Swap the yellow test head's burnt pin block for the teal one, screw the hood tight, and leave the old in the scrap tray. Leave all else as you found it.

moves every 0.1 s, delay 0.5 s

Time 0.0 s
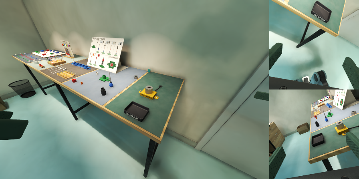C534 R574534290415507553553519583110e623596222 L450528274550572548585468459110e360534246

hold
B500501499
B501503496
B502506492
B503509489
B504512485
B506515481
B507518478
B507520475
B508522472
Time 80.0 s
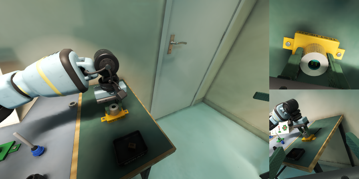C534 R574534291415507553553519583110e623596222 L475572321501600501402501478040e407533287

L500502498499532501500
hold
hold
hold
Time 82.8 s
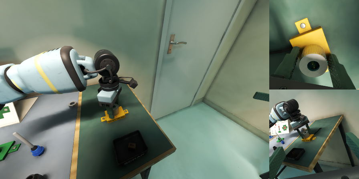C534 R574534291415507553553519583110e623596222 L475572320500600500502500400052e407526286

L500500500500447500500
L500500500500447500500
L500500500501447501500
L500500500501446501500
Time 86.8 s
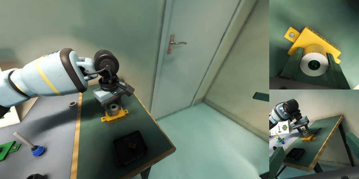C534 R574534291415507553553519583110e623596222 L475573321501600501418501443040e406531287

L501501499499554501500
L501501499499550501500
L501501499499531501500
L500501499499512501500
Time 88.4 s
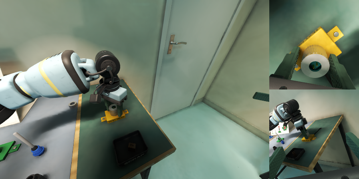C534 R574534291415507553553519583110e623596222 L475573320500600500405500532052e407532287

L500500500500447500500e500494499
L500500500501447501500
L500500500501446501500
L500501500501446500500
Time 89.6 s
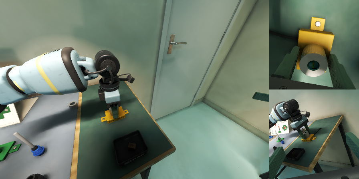C534 R574534291415507553553519583110e623597222 L476573321500600500550500413052e407527286

L499500500501446500500e501491499
L499500500500447500500
L500499500500447500500
L501499501501446500500
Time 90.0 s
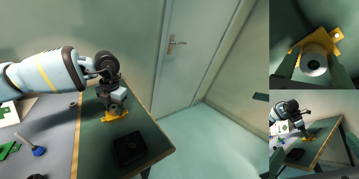C534 R574535291415507553553519583110e623597222 L476573321500600500597500477052e407525286

L500500500501446500500
L500500500500450500500e502491498
L500500500500469500500
L500500500500489500500
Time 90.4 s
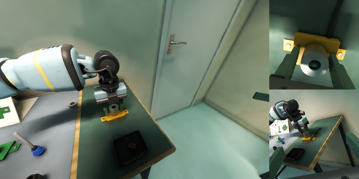C534 R574534291415507553553519583110e623596222 L475573321500600500584500554052e407522285

hold
hold
L500500500500507500460
L500500500500517500460
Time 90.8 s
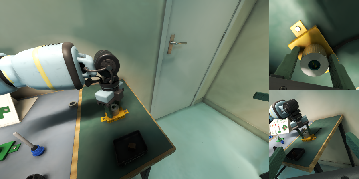C534 R574534291415507553553519583110e623596222 L476573321500600500531500595052e407518284

L500500500500534500460
L500500500499548500460
L500501500499554500500
L500501500499556500500
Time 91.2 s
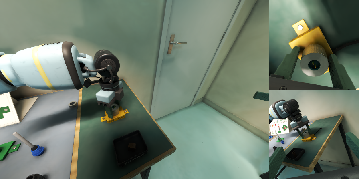C534 R574534291415507553553519583110e623596222 L475573321500600500538500593044e407518284

L500501499499556500500e499505501
L500501499499556501500
L500501499499555501500
L500501499499556501500
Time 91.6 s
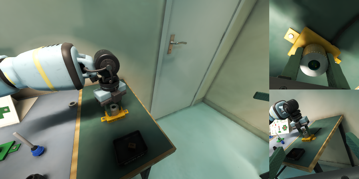C534 R574534291415507553553519583110e623596222 L475573321500600501584499555040e407522285

L500501499499556501500
L500501499499556501500
L500501499499556501500e501504501
L500501499499556501500
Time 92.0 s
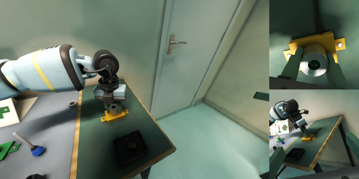C534 R574534290415507553553519583110e623596222 L475573321501600501594500465040e406524285

L500501499499555501500
L500501499499556501500
L500501499499556501500
L500501499499555501500e502501501
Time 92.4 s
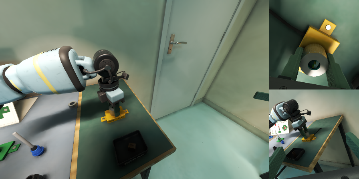C534 R574534291415507553553519583110e623596222 L475573321501600501545500411040e406527286

L500501499499555501500
L500501499498556501500
L500501499498556501500
L500501499499554501500
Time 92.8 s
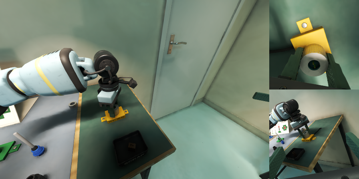C534 R574534291415507553553519583110e623596222 L475573321501600501464501407040e406530287

L500501499499547501500
L500501499499536501500
L501501499499520501500
hold
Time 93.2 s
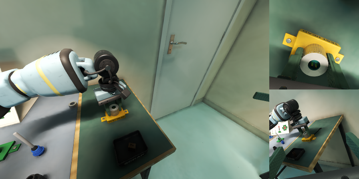C534 R574534291415507553553519583110e623596222 L475573321501600500404501473040e406531287

hold
L500501499499513501500
L500501499499525501500
L500501499499527501500e503498501
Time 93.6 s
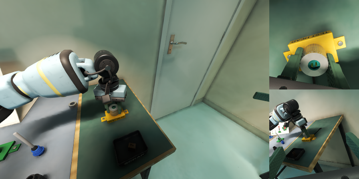C534 R574534291415507553553519583110e623596222 L475573321501600500401501515040e407533287

L501501499499524501500
L501501500500516501500
L501501500500507501500
hold
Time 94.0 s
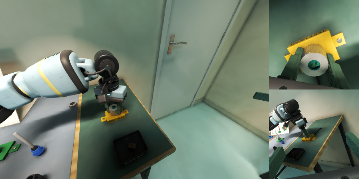C534 R574534291415507553553519583110e623596222 L475573321501600500407501537040e407533287

hold
L501501500500502500518
hold
hold
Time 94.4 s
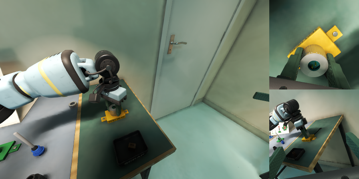C534 R574534291415507553553519583110e623596222 L475573321500600499415500552040e407533287

hold
L500495500
L500485500
L500476500
L500471500e503476497
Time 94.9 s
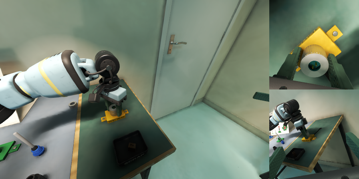C534 R574534291415507553553519583110e623596222 L475573321500600499416501554058e407533287

L500466500503495499506e498468493
L500461500509486496500
L500462500514477493517
L499467500517469489500
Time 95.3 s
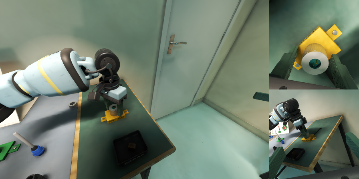C534 R574534291415507553553519583110e623596222 L475568321500600499416500554058e408530287

L499470499519467485510
L499472498518467483500
L500476498514473483505
L500482500510481486500
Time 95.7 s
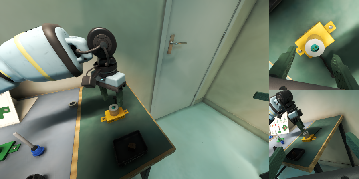C534 R574534291415507553553519583110e623596222 L475552320504599512407500537075e405519284

L500490500506488491500
L500496500
hold
L500500500500500500500
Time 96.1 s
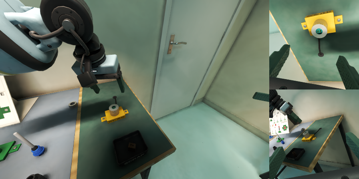C534 R574534291415507553553519583110e623597222 L475541320514591538401517497090e396514278

hold
hold
hold
hold
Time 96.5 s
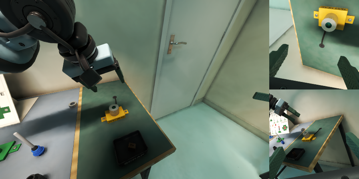C534 R574534291415507553553519583110e623596222 L475537319518586547405528484090e394514276

hold
hold
hold
hold
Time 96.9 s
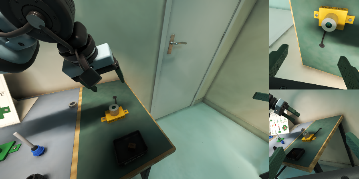C534 R574534291415507553553519583110e623596222 L475538319518586547405528484090e394514276

hold
hold
hold
hold
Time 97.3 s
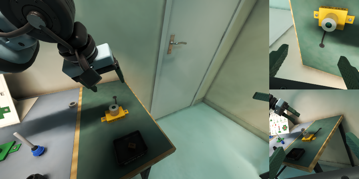C534 R574534291415507553553519583110e623596222 L475538319518586547405528484090e394514276

hold
hold
hold
hold
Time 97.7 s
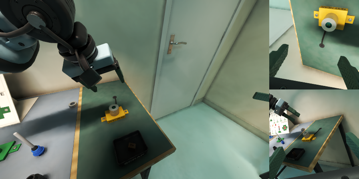C534 R574534291415507553553519583110e623596222 L475538319518586547405528484090e394514276

done
